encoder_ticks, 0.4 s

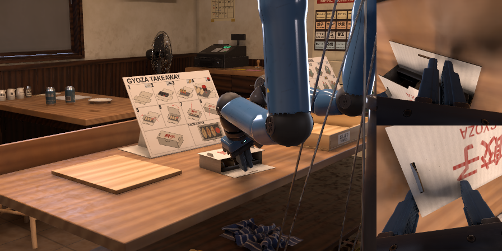R joints 0 1 98 27 -91 10, 470 -116 844, 13 45 -89, 10 88 46, 60. L joints -24 -18 113 23 -75 7, 336 6 834, 16 -49 -86, 29 85 -43, 9. Torso joints 725. Base. Camera -643 1154 1241, 72 -67 -19, -68 -73 -1
2047,2059,3167,2350,1011,2159,60,1770,1843,3338,2312,1198,2133,9,725,0,0,2048

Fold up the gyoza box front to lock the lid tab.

2043,2059,3162,2339,1018,2163,59,1801,1893,3272,2449,1095,2184,1,725,0,0,2048
